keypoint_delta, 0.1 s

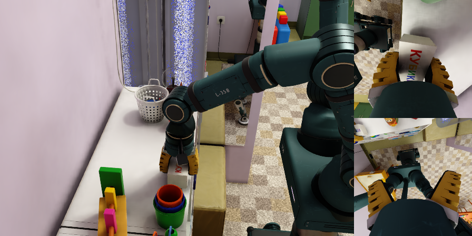R 197 262 990, 0 100 0, 10 0 99, 87. L 10 634 676, -1 100 0, -99 -1 10, 48. Camera 679, 0 58 82, 100 -1 0

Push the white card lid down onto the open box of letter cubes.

R501500500 L500504500510500499489500501
